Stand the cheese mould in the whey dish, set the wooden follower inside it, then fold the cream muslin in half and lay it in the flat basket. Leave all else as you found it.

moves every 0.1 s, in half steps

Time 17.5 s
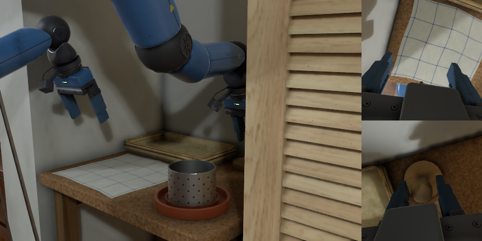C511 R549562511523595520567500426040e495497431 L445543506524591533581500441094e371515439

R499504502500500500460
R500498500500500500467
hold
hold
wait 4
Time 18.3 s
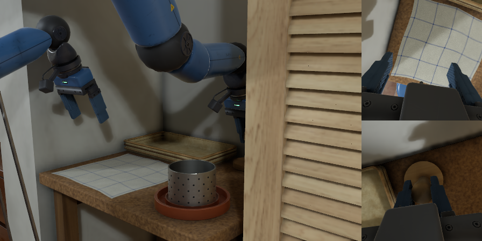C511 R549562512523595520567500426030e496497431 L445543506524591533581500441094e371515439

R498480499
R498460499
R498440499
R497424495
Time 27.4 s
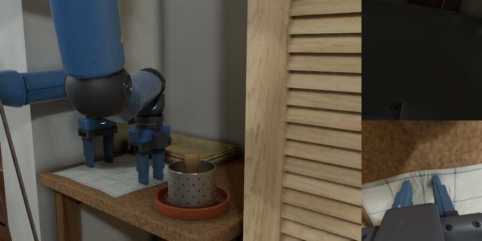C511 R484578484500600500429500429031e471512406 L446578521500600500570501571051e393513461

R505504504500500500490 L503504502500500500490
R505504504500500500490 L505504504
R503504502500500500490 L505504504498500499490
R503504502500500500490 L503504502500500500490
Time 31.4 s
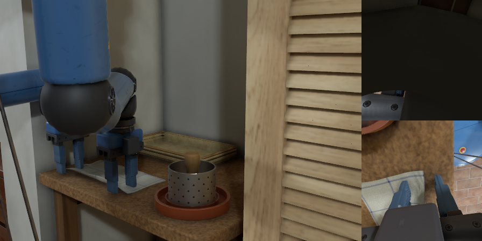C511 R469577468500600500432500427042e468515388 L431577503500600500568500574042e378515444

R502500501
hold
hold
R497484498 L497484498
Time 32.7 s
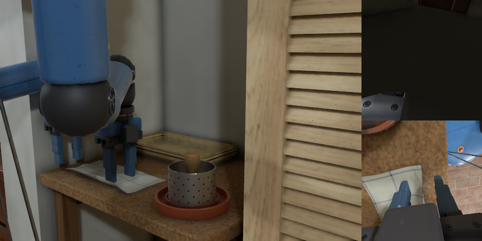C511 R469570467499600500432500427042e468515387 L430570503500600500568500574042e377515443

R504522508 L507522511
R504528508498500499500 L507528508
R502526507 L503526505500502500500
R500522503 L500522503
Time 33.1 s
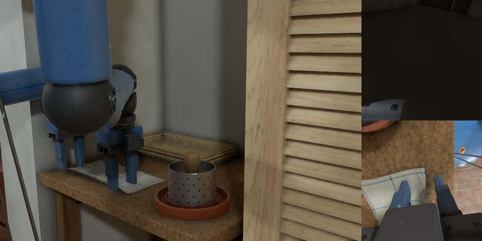C511 R469576469500600499432499427042e468515389 L431576504500600499568500573042e378515445

R500520500 L502520501
R503512502 L503512502
R506502505 L506502505
R509502507 L509502507
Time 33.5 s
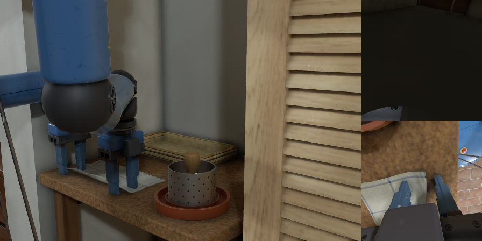C511 R470578469500600500432500427042e468515390 L432578505500600500568500573042e379515445

R510502510500500500460 L510502510499500502460
R505498507500500500460 L505498507499500502460
R502494501500500500460 L502494501500500500460
R500494500 L500494500
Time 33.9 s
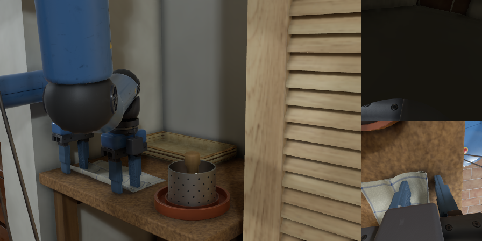C511 R471578470500600500432500427042e468515391 L433578506500600500568500573042e380515447

hold
R500498500500500500470 L500498500500500500473
L500500500
hold
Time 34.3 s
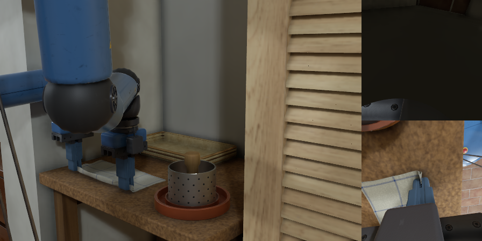C511 R471577470500600500432500427002e468515391 L433577506500600500568500573002e380515447

hold
hold
R507486508502500497500 L508484509502500497500
R516468518507500495500 L518468519505500494500
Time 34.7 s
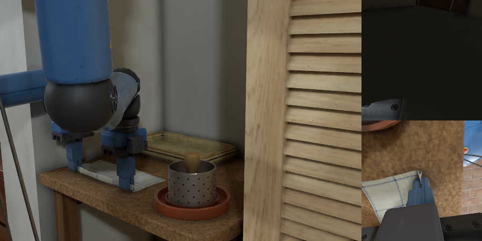C511 R472576471501600500432501427002e468515391 L434576507501600501568499573002e380515447

R528450530508500493500 L528452530508500493500
R536438539510500490500 L534438537509500492500
R541428545512500489500 L540426542512500489500
R544422548513500487500 L544422548513500487500
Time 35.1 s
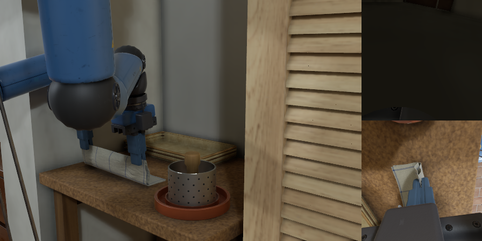C511 R479563479508599508432511427002e469515395 L441563515508599508568489573002e384515451

R547424550513500487500 L547424550514500488500
R552428554513500487500 L551428555514500488500
R557436560513500487500 L557436560513500487500
R560448566513500487500 L560448566513500487500
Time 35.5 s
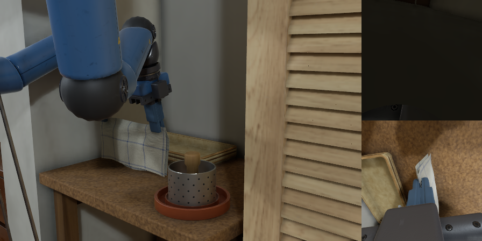C511 R491547492517597518434525429002e471513405 L452547527517597518566476571002e392514460

R564460571513500487500 L564460571513500487500
R567470573513500487500 L567470573513500487500
R567478576513500487500 L568478575513500490500
R567482576513500490500 L568482575513500490500
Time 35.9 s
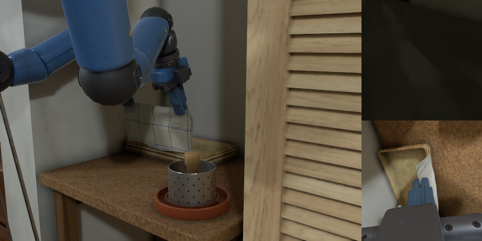C511 R505540508526593527437537432002e475509417 L467540544525593527564464568002e402509471

R568490575513500490500 L568490575512500489500
R570496576510500490500 L568496575510498490500
R570502576509500492500 L570502576510500490500
R567508573509500492500 L568508575510500490500
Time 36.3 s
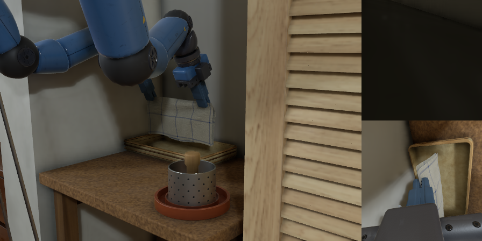C511 R521539525532589534440546435002e481502430 L483539561531589534561454565002e412502482

R560510566509498492500 L560510566509500492500
R551510555508498493500 L552510554507500495500
R537508540505500497500 L537508540505500497500
R523504526504500498500 L523504526504500495500
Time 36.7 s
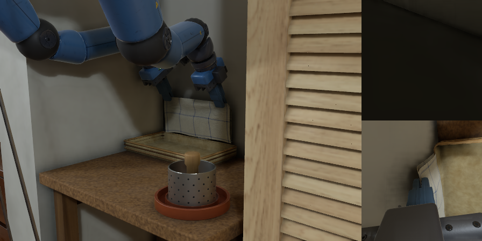C511 R533541538536585538442552437002e486494440 L494541574535586538558449563002e420493492

R510502510 L511502512
R502500501
hold
hold
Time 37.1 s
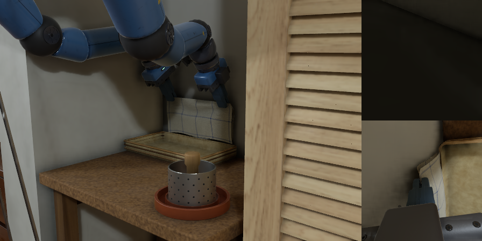C511 R534541539536585539443553438002e487492441 L496541575536585538558447562002e421491493

hold
R500518500 L500518500
R500536500 L500536500
R497550498 L497550498499500502500
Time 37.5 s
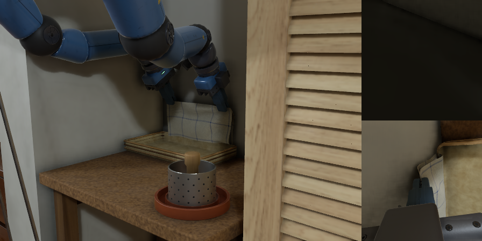C511 R534545539536585539443553438002e487492441 L496545575536585538558447562002e422491493

R492558491496500502500 L492558491498500503500
R481558479493500505500 L481558479495500506500
R471550469491500508500 L471552469491500508500
R466548463488500511500 L466546463490500510500
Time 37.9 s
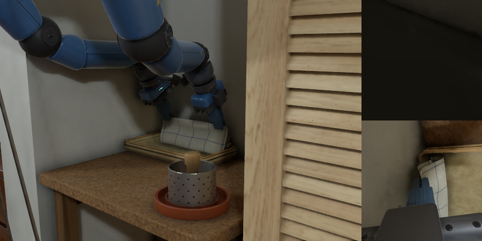C511 R530558535533588535441548435002e486493440 L492558571532588535560453565002e421493492

R464546461488500511500 L464546461488500511500
R464546461488500511500 L466546463488500511500
R465546464488500511500 L464548461487500513500
R466542465487500513500 L466542463486500512500
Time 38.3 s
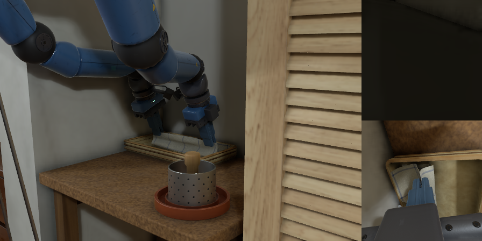C511 R523568527525593527437536431002e484496437 L484568563524593527564464568002e418496489

R467538464487500513500 L467536464486500512500
R471526466488500511500 L471526469488500511500
R474516472490500510512 L474518472490500510512
R477510477490500510500 L479510475490500510500
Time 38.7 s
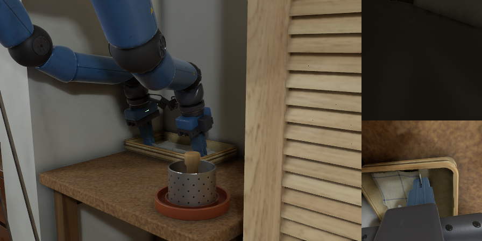C511 R516575520517597518434525429002e483498435 L478575556517597518566476571002e417497487

R482508481491500508500 L482508481491500508500
R492504491495500503500
L497502498
R500500500
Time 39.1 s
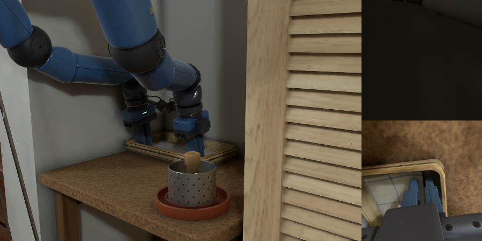C511 R514576517513598514434519428014e483498435 L475576553513598514567481572014e416498487

hold
L500498500
hold
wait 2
R498480499 L498480499
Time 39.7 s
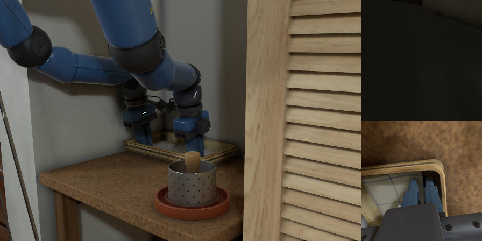C511 R514576517513598514434519428014e483498435 L475576553513598514567481572014e416498487

R497460498 L497460498
R497446495 L495446496
R493436492500500500540 L493436492500500500540
R485432483500500500540 L485432483500500500540
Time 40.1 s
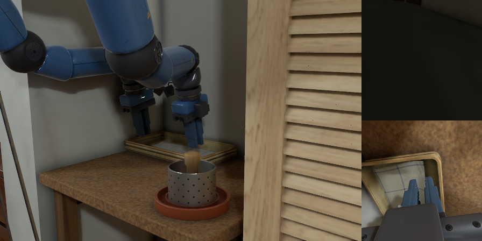C511 R512563516513598514434520428014e482500432 L474563552513598514567481572014e414500484

R476434476500500500540 L479434475499500502540
R469440468499500502540 L469440468499500502540
R469444465499500502527 L467446464500500500531
R474458472 L472458470
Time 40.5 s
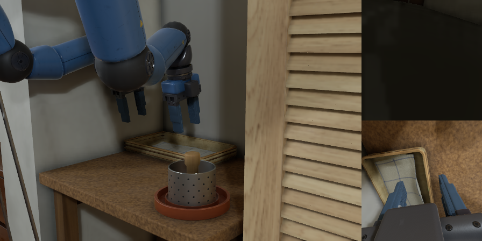C511 R506550509513598514434519428056e479505425 L468550545513598514567481572055e408505478

R482474481 L482472481
R490488490 L492488491
hold
hold
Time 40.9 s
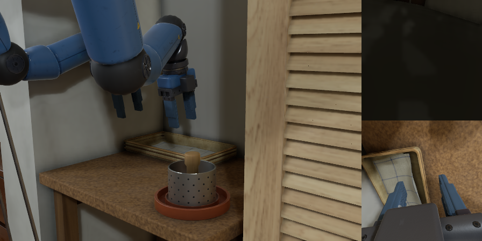C511 R504547507513598514434519428056e478506423 L466547543513598514567481572056e407506476

hold
R500498500
L498498499
hold
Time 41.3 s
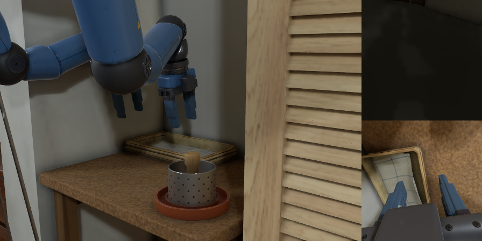C511 R504547507513598514434519428056e478506423 L466547543513598514567481572056e407506476

hold
hold
hold
hold
hold
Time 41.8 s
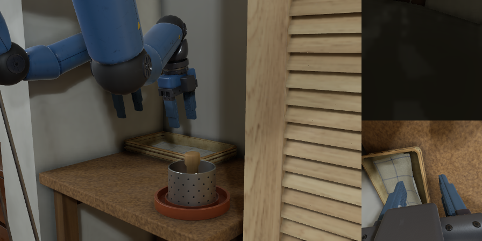C511 R504547507513598514434519428056e478506423 L466547543513598514567481572056e407506476

hold
hold
hold
hold
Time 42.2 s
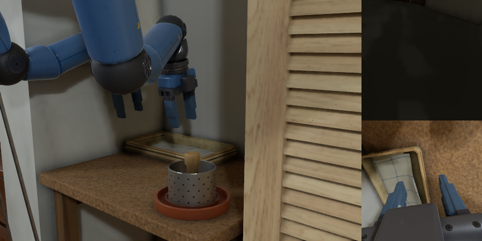C511 R504547507513598514434519428056e478506423 L466547543513598514567481572056e407506476

hold
hold
hold
hold
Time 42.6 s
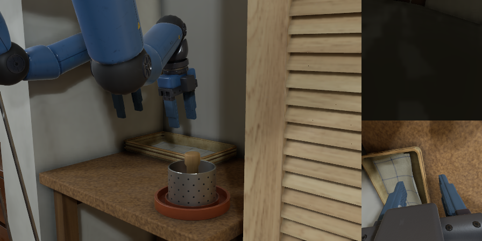C511 R504547507513598514434519428056e478506423 L466547543513598514567481572056e407506476

done
